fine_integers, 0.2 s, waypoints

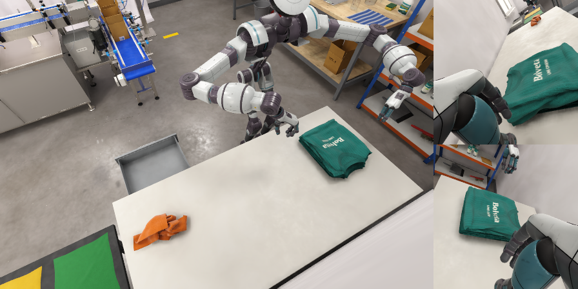R 619 -314 1094, -1 -8 -100, 46 89 -7, 30, tips 21 33 153, 30 83 154, 6 83 155. L 747 328 1000, 8 -15 -98, -39 90 -17, 26, tips 21 -35 153, 30 -81 155, 6 -82 155. Base. Camera 1195 -943 2094, -54 23 -81, 44 89 -5
61871,-31387,109397,7345,30469,-1201,3018,2126,3275,15305,2961,8333,15441,587,8333,15457,74707,32750,100017,-6267,30200,-2593,2640,2141,-3463,15293,2965,-8125,15469,591,-8161,15459,0,0,0

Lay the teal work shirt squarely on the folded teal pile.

62420,-32503,109880,9582,29887,-631,3004,2147,3263,15302,2956,8380,15439,581,8407,15461,76992,32536,99812,-4977,30634,-1920,2618,2155,-3460,15290,2968,-8083,15469,594,-8165,15455,7,-2,1
